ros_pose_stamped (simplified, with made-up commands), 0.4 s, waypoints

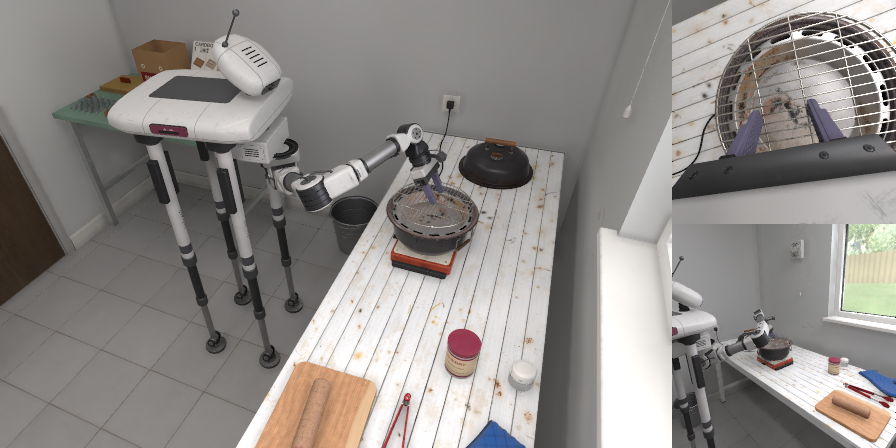R 791 -27 221, 46 -13 -88, -25 -97 1, 61. Base. Camera 847 -1322 1118, -23 75 -62, 96 27 -4
pose: {position: {x: 0.7911, y: -0.0272, z: 0.2206}, orientation: {x: 0.961, y: -0.122, z: 0.246, w: 0.035}}
gripper: {position: 0.0610}
base: {forward: 0.0000, left: 0.0000, turn_left: 0.000}

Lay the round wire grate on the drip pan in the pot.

pose: {position: {x: 0.7901, y: -0.0231, z: 0.1958}, orientation: {x: 0.961, y: -0.120, z: 0.247, w: 0.041}}
gripper: {position: 0.0553}
base: {forward: -0.0001, left: 0.0000, turn_left: 0.000}
